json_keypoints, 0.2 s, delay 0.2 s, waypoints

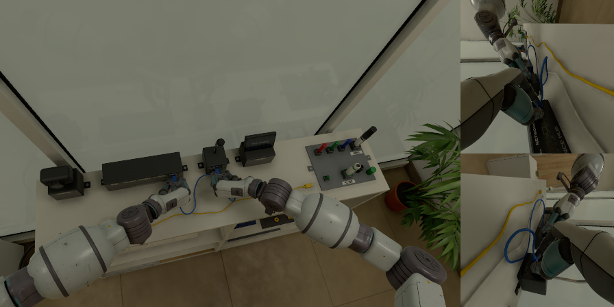R 632 87 50, 75 32 -58, -36 93 6, 1, tips 21 42 153, 24 72 155, 9 55 79. L 589 242 50, 79 15 -59, -20 98 -3, 1, tips 22 -44 153, 24 -73 155, 9 -56 78. Camera 234 162 1054, 43 -10 -90, 3 -99 13
{"right": {"points": [542.2, 48.0, 119.1, 635.9, 76.9, 49.1, 628.3, 96.7, 50.4], "thumb": [21.3, 42.2, 152.7], "index": [24.0, 72.1, 155.2], "middle": [8.9, 55.4, 78.7]}, "left": {"points": [493.3, 224.6, 121.1, 586.6, 252.1, 50.0, 590.7, 231.9, 50.5], "thumb": [21.8, -43.5, 152.6], "index": [23.9, -73.4, 155.2], "middle": [8.7, -55.7, 78.3]}}

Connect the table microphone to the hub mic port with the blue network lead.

{"right": {"points": [539.2, 48.1, 123.3, 632.6, 76.4, 52.7, 625.2, 95.9, 53.8], "thumb": [21.4, 41.9, 152.6], "index": [24.1, 72.4, 155.1], "middle": [8.9, 55.1, 78.9]}, "left": {"points": [491.1, 223.8, 124.5, 584.4, 251.3, 53.5, 588.5, 231.2, 54.1], "thumb": [22.4, -43.0, 152.7], "index": [24.9, -73.3, 155.0], "middle": [8.9, -56.3, 78.8]}}
